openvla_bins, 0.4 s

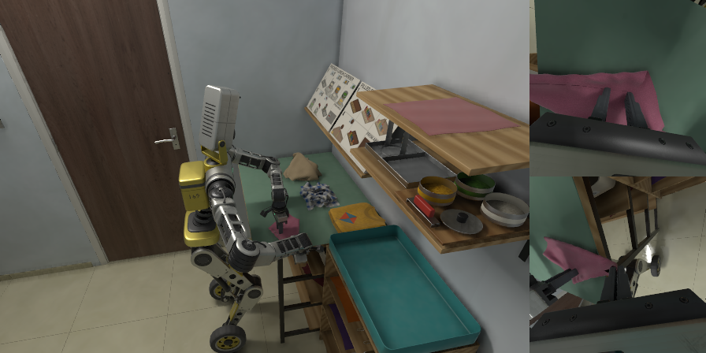R 135 346 1350, -4 45 89, 16 89 -43, 2. L 75 263 1520, 5 85 53, -25 -50 83, 27. Base. Camera 1826, -5 -85 -53

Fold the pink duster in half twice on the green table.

128 128 128 128 128 128 0 129 129 126 128 128 128 44 128 128 128
